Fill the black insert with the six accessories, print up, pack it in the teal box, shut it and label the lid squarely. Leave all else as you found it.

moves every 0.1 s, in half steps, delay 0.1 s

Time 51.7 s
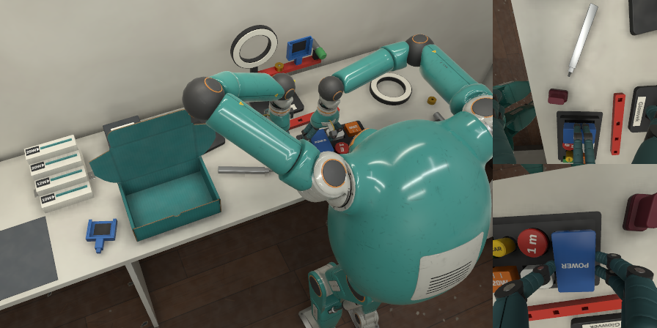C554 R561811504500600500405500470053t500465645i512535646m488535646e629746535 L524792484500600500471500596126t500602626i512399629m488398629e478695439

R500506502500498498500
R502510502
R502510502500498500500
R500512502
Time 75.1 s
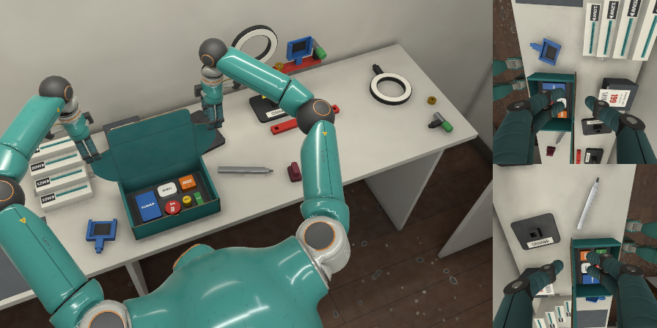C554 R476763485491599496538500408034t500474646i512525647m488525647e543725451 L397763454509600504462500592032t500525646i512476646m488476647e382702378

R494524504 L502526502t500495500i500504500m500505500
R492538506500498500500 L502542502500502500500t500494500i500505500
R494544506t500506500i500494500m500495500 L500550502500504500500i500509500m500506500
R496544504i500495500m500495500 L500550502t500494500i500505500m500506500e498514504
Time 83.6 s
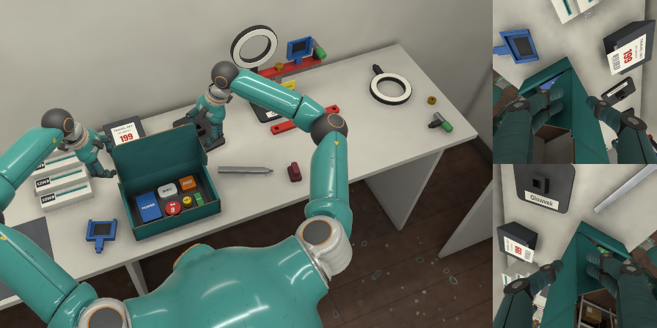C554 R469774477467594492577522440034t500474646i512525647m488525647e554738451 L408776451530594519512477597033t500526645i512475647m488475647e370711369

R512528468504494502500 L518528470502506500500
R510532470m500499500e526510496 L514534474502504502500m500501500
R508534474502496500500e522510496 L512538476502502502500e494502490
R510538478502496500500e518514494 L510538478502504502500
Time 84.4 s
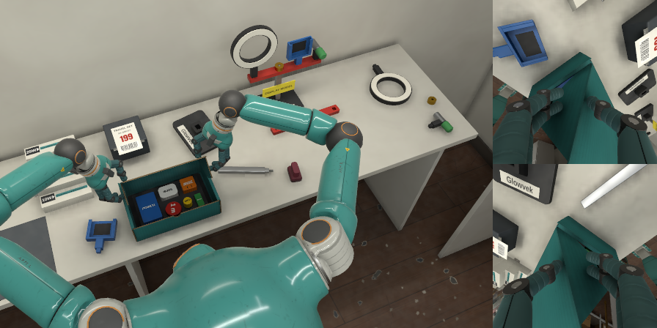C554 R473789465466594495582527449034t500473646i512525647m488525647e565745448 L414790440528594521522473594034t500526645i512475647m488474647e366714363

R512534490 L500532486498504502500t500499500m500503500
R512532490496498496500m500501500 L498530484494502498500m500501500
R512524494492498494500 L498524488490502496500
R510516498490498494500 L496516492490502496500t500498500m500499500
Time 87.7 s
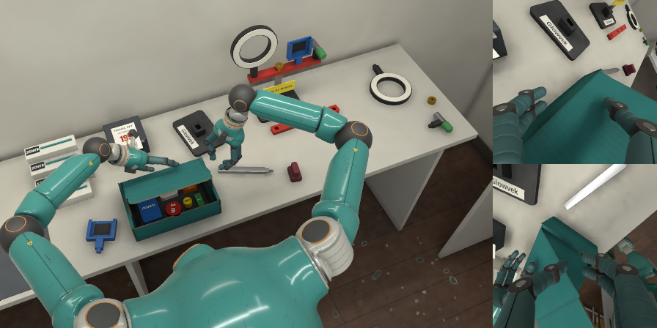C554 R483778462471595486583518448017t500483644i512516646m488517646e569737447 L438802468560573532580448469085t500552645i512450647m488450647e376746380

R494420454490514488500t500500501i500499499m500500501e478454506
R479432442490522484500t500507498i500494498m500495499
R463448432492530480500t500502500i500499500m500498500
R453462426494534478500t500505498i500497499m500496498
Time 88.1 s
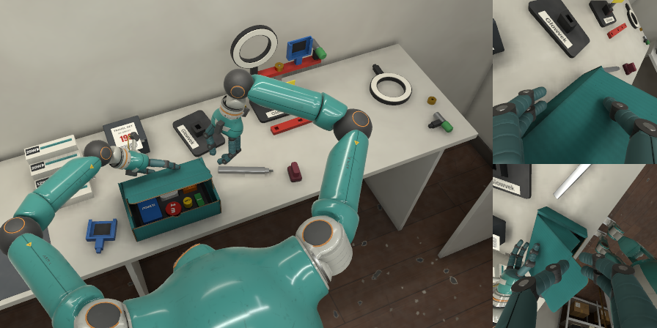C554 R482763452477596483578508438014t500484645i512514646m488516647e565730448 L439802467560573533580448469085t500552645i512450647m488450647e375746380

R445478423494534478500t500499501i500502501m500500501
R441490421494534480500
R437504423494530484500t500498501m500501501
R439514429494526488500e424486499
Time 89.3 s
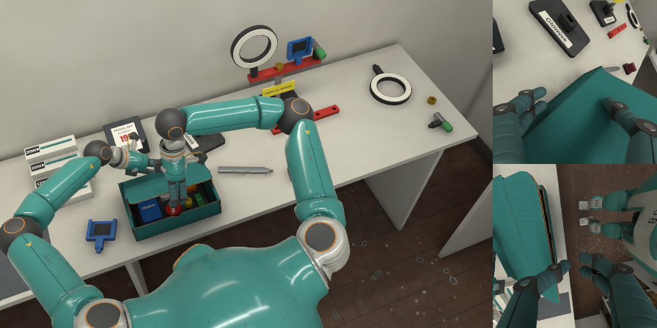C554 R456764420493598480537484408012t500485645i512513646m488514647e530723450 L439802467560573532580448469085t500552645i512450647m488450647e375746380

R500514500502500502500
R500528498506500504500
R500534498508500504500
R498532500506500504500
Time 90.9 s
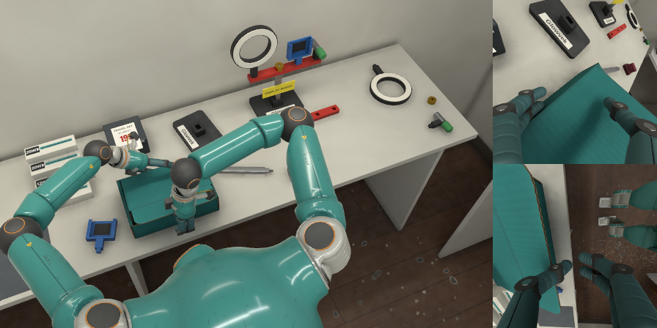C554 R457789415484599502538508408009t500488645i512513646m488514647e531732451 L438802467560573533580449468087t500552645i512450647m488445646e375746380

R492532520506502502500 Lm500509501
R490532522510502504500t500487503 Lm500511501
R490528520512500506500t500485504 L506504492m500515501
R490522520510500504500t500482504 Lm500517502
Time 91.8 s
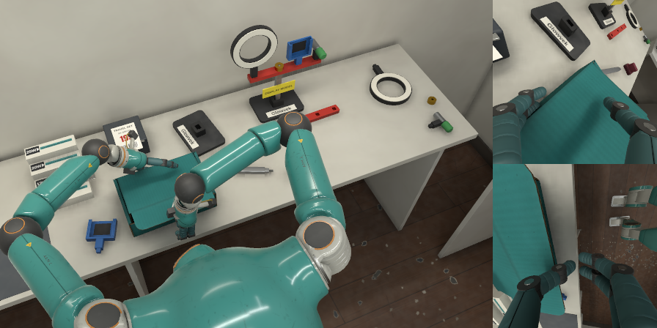C554 R456797417480597512537519409004t500492643i512513646m488514647e530737451 L437801468560573534580450466090t500552645i512450647m488439645e375746380

R490502522t500472506 Lm500530501
R490504524t500471506 Lm500531501
R488504526t500470506 Lm500533500
R490504524t500474504 Lm500534500
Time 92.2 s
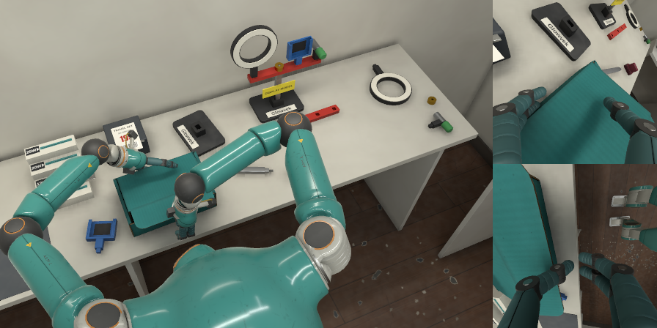C554 R456797418479597512537519409010t500487645i512513646m488514647e531737451 L437801468560573534580450466089t500552645i512450647m488441645e375746380

Rt500486501 Lm500528498
Rt500495500 Lt500498501i500502500m500506500
Rt500501500 Lt500494501i500505500m500497500
Rt500506500 Lt500499500i500499500m500487500
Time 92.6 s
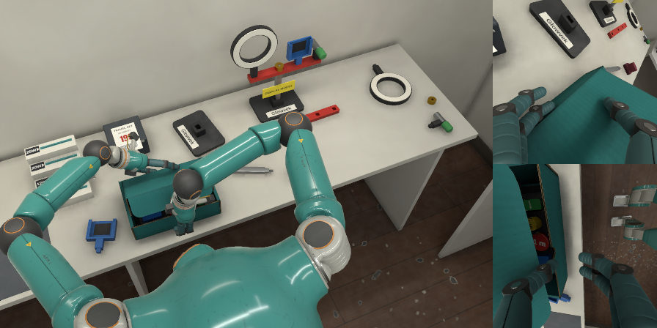C554 R455798421480597512537519409031t500466649i512513646m488514647e531737451 L438802467560573533580449468079t500552645i512450647m488462647e375746380

Rt500509499 Lt500501500m500488500
Rt500510498 Lm500489499
Rt500510498 Lm500496499
Rt500508498 Lm500500499
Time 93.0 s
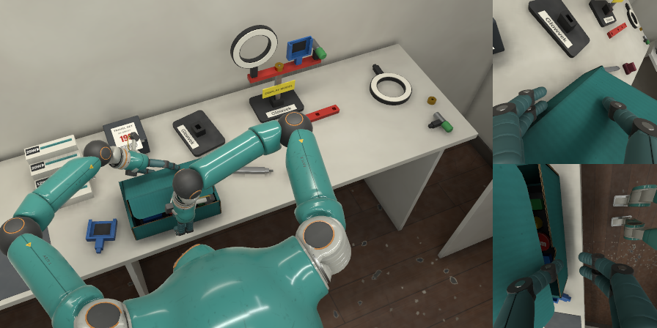C554 R455798421480597512537519409021t500476648i512513646m488514647e531737451 L439802467560573532580448469084t500551646i512450647m488449647e375746380

Rt500507499 Lm500502500
Rt500505499
hold
hold
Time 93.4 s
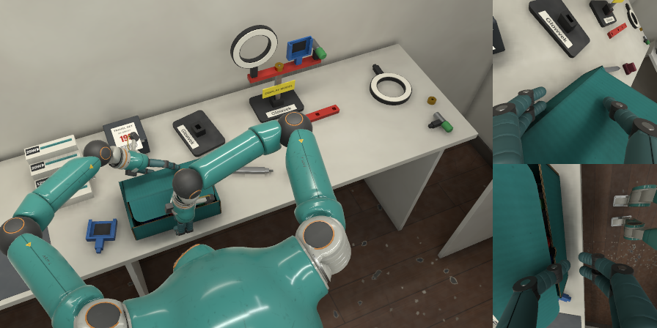C554 R455798421480597512537519409011t500486645i512513646m488514647e531737451 L439802467560573532580448469085t500551646i512450647m488449646e375746380

hold
R498508504502500500500t500499500 L502500496
R496516508 L504500494502502502500
R494522512502500500500t500497501 L504500494502504504500
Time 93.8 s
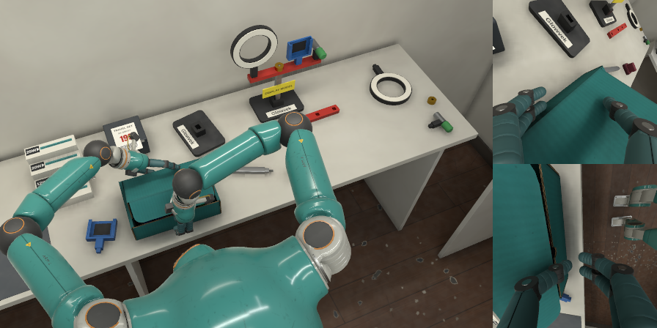C554 R454798421480597513537519409009t500488645i512513646m488514647e531737451 L439802466560573533580448469085t500552646i512449647m488449647e375746380

R494524514 L506500494502504504500
R494524512t500496502 L504502496502504504500
R492522512498500500500t500496501
R492518510490500496500t500496501 L502502498500502504500
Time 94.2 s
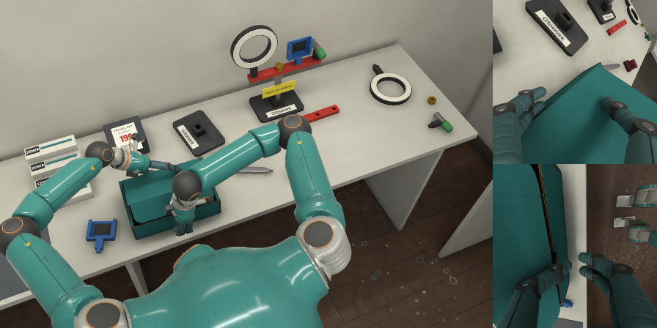C554 R454803423480597514537521409010t500487645i512513646m488514647e531740451 L439802465559574533580451466086t500552646i512449647m488447646e375745380

R492514508482500492500 L504504496500502504500m500505501e502488504
R492510506480500492500 L504504496500502504500
R494510504480500492500t500497500 L504504494498502504500m500508501
R496510502482500492500 L504504494498504504500
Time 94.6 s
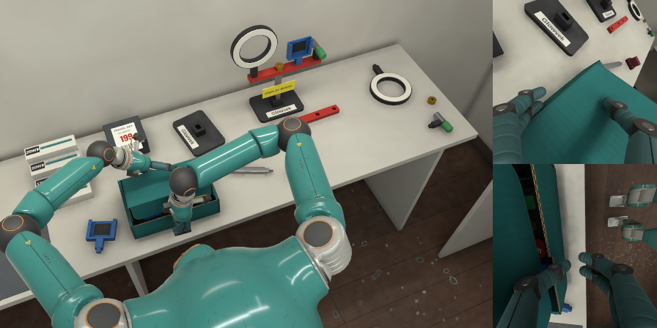C554 R453805424483598505537511408011t500485646i512513646m488514647e531742451 L439802465557576533581455463087t500552646i512449647m488445646e375743380

R500510500486500494500t500497500 L506504494498504506500m500509501
R502510498490500496500 L506506494500504508500m500510501
R502508496 L506506494500506508500m500510500
R502506496 L506506494498506510500m500511500
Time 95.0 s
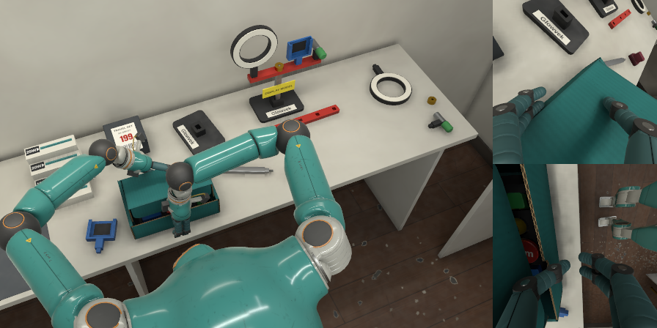C554 R453808423487599496537501407012t500484646i512513646m488514647e530745451 L440802465554578532582459460087t500552646i512449647m488446647e376741381

R502504496 L506508492498506512500
R502500496 L508510492498506512500m500510500
R504494492 L508512490498506514500
R506484486 L508516490498506514500
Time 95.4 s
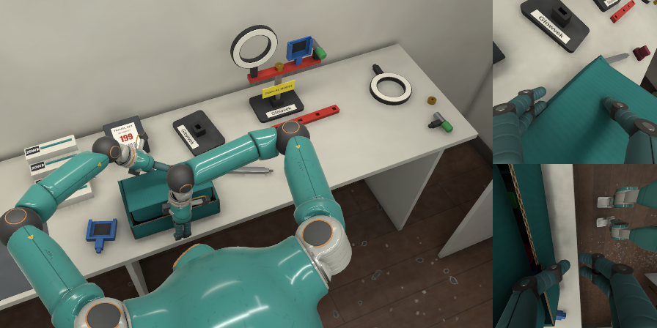C554 R453809421487599495538500407012t500484646i512513646m488514647e530745450 L440802465550581530583464458085t500552646i512449647m488450647e377740383

R508470482 L508514492498506514500t500499500
R506444484 L506514494498506512500
R504426492t500501500e498450502 L504510496498504510500m500506500
R500422510504500498500t500502500 L504510496498502508500t500498500
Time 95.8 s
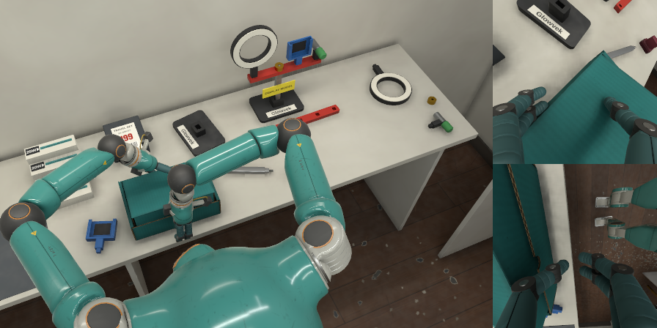C554 R455802418487599495537500407014t500482646i512513646m488514647e531742451 L441803464545585528584470455085t500553645i512449647m488452646e379738385

R496434532510500498500 Lm500505500
R485458572520500496500 L502508498m500504500
R479486604528500494500 L502508500t500497500
R483508596528502494500 L500508502m500503500
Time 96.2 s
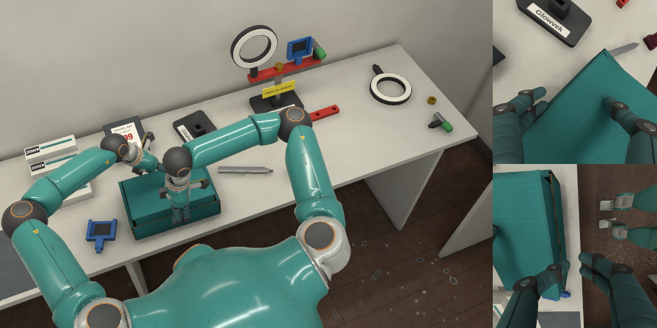C554 R453789426489599503537507407012t500484646i512513646m488514647e530731451 L441804464543586527584472454085t500553645i512449647m488452646e380737385

R491524566522502496500 L500506504t500496500
R496540528514500498500 L500504504m500501501
R502552500 L500502504t500495501
R504548490 L498500504m500499501
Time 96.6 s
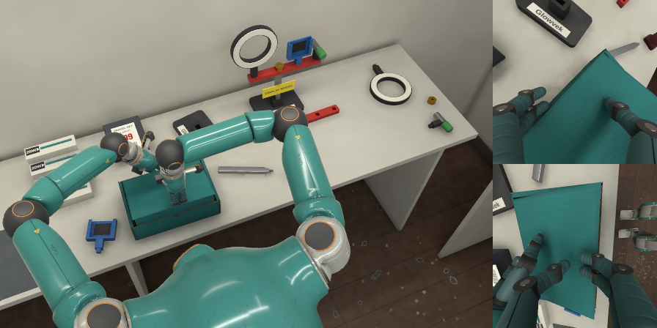C554 R451793441492598519537520409012t500484646i512513646m488514647e527731450 L441804465543586526584472454084t500553645i512449647m488453646e380737386

R504540492 L498496504t500500501m500497500
R502530494i500502501 Lt500502500
R502522496m500502501 Lm500497500
R502512498i500503501m500503501 Lm500498500
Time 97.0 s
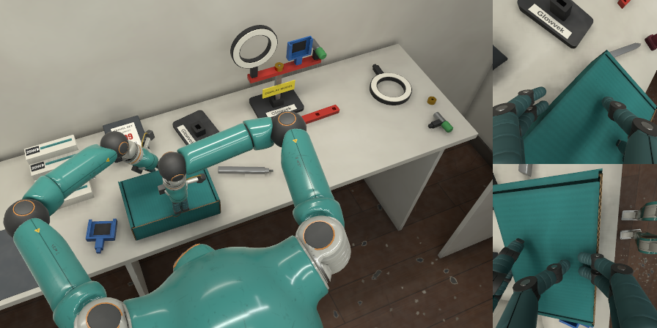C554 R452801440492598520537521410011t500484646i512512646m488512646e527736450 L440804466542587526585473454082t500550646i512449647m488452647e381737386

hold
Ri500505502m500505502 L500502502
Ri500506503 L500500502
Ri500507503m500507503
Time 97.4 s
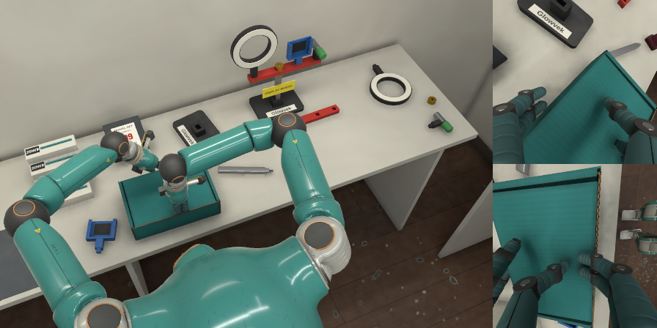C554 R452802439492598520537521410009t500484646i512511645m488511645e527737450 L440804466542587526585473454084t500551646i512449647m488450647e381737386

hold
R500506502i500508503m500508503 L498496502
R498504502i500509503m500508503 L494490502500498500500
R498500502t500496500i500514503m500513503 L486478498498494498500
R496496502502500500500i500514503m500513503 L474466492494488496500
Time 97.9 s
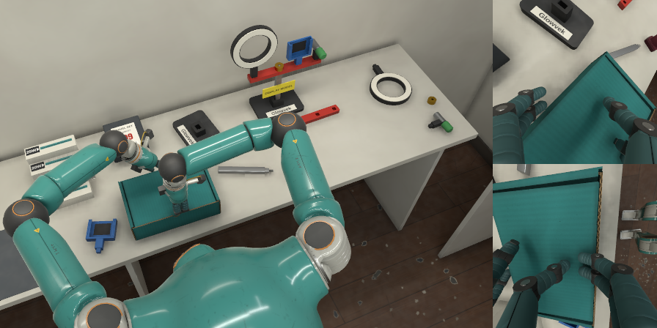C554 R452802440492598520537521410012t500484646i512513646m488513646e527737450 L439802466542587527585473455084t500551646i512449647m488450647e381736386

R490488508506500502500i500513502m500513502e494484498 L460462482490480496500t500491500i500508500m500507500
R480480520510500506500 L446462469486474494500t500488500i500511500m500511500
R464476534518500508500i500502500m500502500 L434466457482470492500t500489500i500511500
R450482548524500510500i500495499m500495499 L430472453480468490500t500493500i500512500m500511500
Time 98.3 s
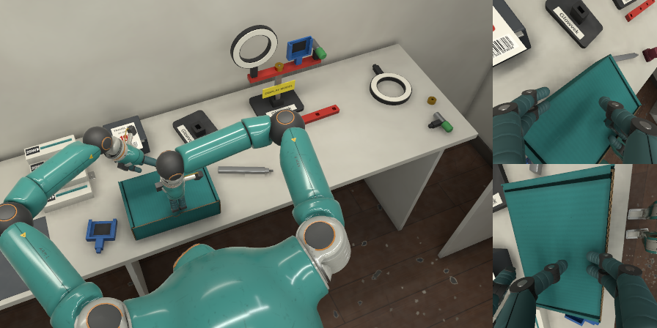C554 R449798443490596525536527411028t500481646i512526648m488526648e526734450 L429794461541587526590466472069t500543646i512457647m488457647e375731380

R441488559528498512500i500493499m500493499 L430474453478470490500i500512500m500512500
R435494565530498512500i500493499m500494499 L430474453476470490500t500490500i500512500m500512500e468476450
R435496567532498512500i500496499 L430470455476470490500t500489500i500512500m500513500e472474452
R435496565532498514500m500498499 L430466457478470488500t500488500i500513500m500513500e476478454
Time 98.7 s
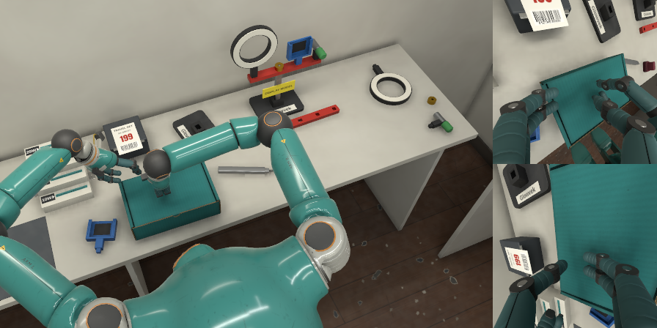C554 R435796457482588545534548419022t500480646i512520647m488520647e518733448 L414788450542588522590457501048t500535646i512470647m488469647e366726369

R435494565532500516500 L436468463480470490500t500487500i500513500m500513500
R437496567532500516500 L444472469482474492500t500487500i500508500m500507500
R443500563530500514500 L458482476484480494500t500492499i500506499m500507499
R451498556526500512500 L472488486490488496500t500494499i500504499
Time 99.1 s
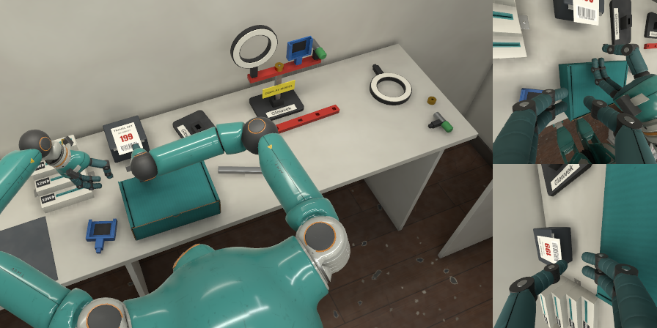C554 R421794472474572564529569434021t500480646i512518647m488518646e510735445 L401781442544588518585453526020t500520646i512482647m488482647e362722360

R464496542520500510500 L488496492494494498500i500504499m500504499
R480498526512502508500 L496500496t500494498i500506498m500506498
R490500512 Lt500499500i500501500m500502500
Lt500494498i500504499m500505499
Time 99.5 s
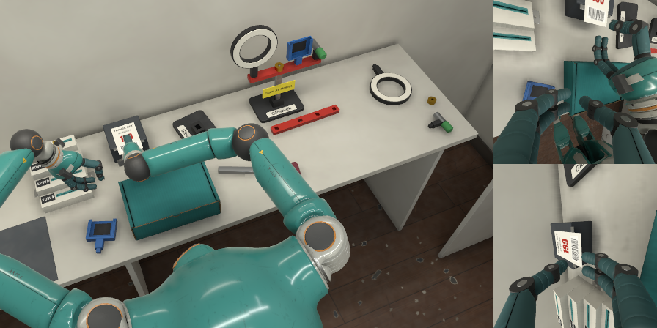C554 R414793480471562573524578443021t500480646i512518647m488518646e504738442 L398780441544588516583453531010t500514644i512487646m488487646e361721358

Lt500500501i500499500m500500501
Lt500501501i500498501m500498501
hold
R500506504 Lt500502501
R498516510
R496528516500498500500
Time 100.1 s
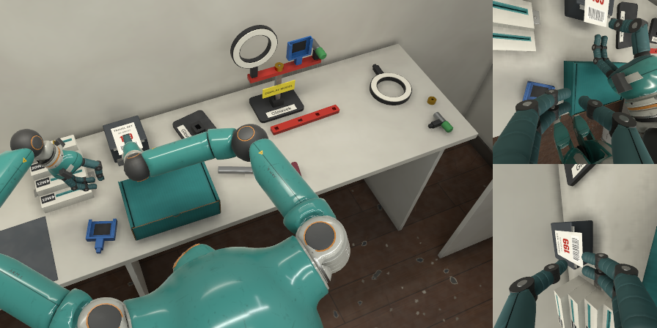C554 R414794480470562573523579443021t500480646i512518647m488518646e504739442 L398780441544588516583453531011t500514645i512486647m488487647e361721358

R496536520498498500500
R496538520
R494530518502498500500
R492522518506500502500
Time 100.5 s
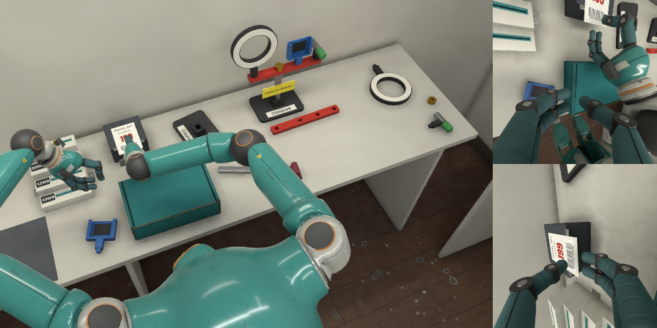C554 R413801484470563572524578442021t500480646i512518647m488518646e503743441 L398780441544588516583453531011t500515645i512486647m488486647e361721358

R492512518512500506500
R494506516514500508500
R494502512512500506500
R496500508508500504500
